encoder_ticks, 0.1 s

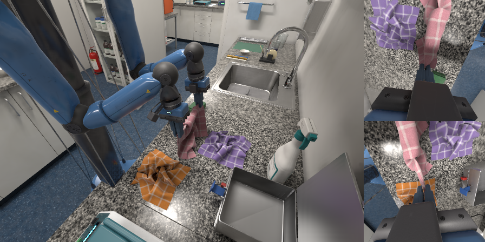R joints -30 7 115 -6 -113 -58, 441 -32 139, 18 -1 -98, 98 -7 18, 8. L joints -7 2 121 0 -112 -90, 456 173 138, 18 -2 -98, -98 11 -18, 3. Torso joints 815. Base. Camera 613 -431 580, -28 70 -66, 93 38 1
1704,2125,3357,1977,763,1383,8,1973,2071,3421,2045,770,1025,3,815,0,0,2048

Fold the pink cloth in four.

1694,2161,3385,1922,762,1362,5,1998,2098,3455,2048,786,1023,5,815,0,0,2048
